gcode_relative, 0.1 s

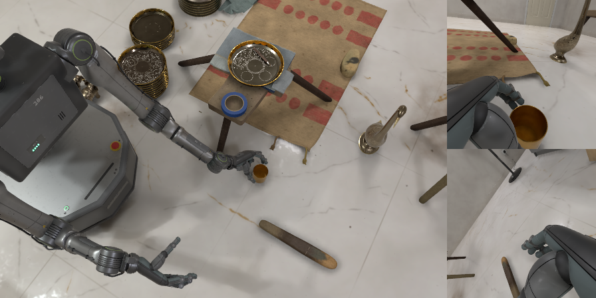R 717 -92 399, 43 86 -26, 76 -50 -42, 114, tips 18 -13 147, 25 124 148, 5 125 149, -15 125 145, -33 123 122. L 739 449 67, 64 1 -77, 2 -100 0, 92, tips 18 -1 148, 28 -111 149, 7 -111 149, -12 -47 78, -25 -46 71. Camera 934 -191 1732, -22 36 -91, 86 51 0

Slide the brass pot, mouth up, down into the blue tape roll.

T2 G91 G1 X0.8 Y0.2 Z-1.5 A0.0 B0.0 C0.0 S83.8
T2 M100 (thumb) 0.0 -2.1 0.0
T2 M100 (index) 0.0 2.4 0.0
T2 M100 (middle) 0.0 2.1 0.0
